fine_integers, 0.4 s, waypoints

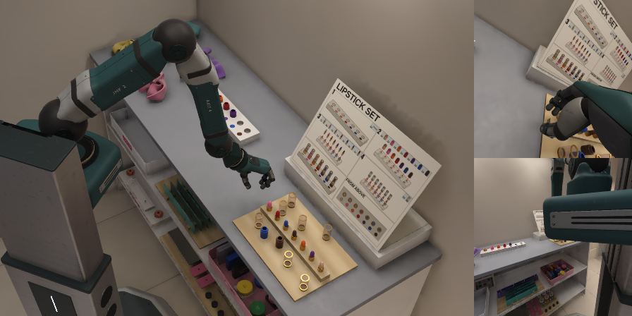R 347 -404 86, 3 2 -100, 51 -86 0, 26, tips 14 26 125, 24 67 125, 6 67 125. Base. Camera -798 -753 1401, 66 24 -71, 35 -94 1
34653,-40411,8568,-30220,-8198,-597,2579,1448,2638,12459,2436,6706,12525,617,6730,12503,0,0,0

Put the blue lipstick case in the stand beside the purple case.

22938,-47416,7553,-30983,-4949,-11,2560,1464,2638,12464,2438,6648,12522,614,6736,12499,-1,0,-2
